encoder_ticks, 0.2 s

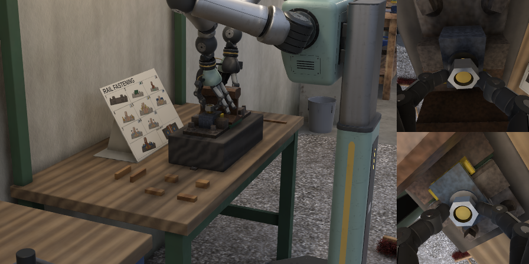R joints 118 31 -122 128 -52 8 -142, 409 -83 206, -1 18 -98, 83 -55 -10, 28, tips 0 -24 144, 23 89 140, 0 22 145, -23 89 140. L joints 114 34 -118 129 -57 6 -3, 406 90 204, 1 -18 -98, 99 -10 2, 29, tips 0 24 144, 23 -85 142, 0 -23 146, -23 -85 143. Torso joints 730. Base. Camera -433 2006 752, 40 -87 -30, -91 -42 0
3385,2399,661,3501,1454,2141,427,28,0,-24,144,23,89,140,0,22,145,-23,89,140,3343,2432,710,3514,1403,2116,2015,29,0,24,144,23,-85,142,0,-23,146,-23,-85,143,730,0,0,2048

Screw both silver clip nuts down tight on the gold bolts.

3366,2407,684,3501,1428,2138,737,14,0,-10,139,23,84,143,0,1,138,-23,87,141,3363,2425,684,3516,1427,2117,1703,13,0,9,139,23,-80,144,0,-1,138,-23,-88,140,731,0,0,2048
